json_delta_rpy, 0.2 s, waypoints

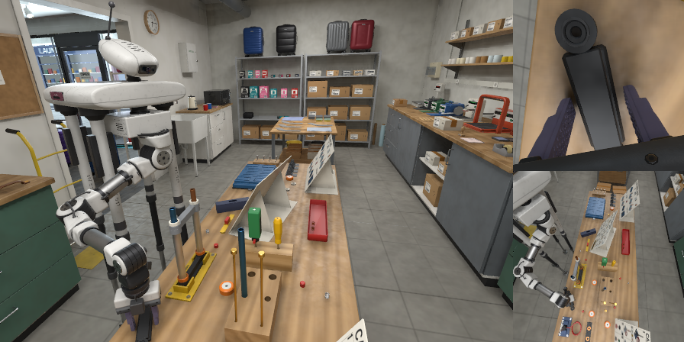R 628 -350 16, -1 0 -100, 58 82 0, 52. Base. Camera 1246 -590 685, -58 73 -35, 79 61 -3

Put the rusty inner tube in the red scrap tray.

{"arm": {"position": {"x": -0.1, "y": -0.1, "z": 8.4}, "rotation": {"roll": -0.1, "pitch": 0.0, "yaw": 0.0}}, "base": {"forward": -0.1, "left": -0.1, "turn_left": 0.0}}
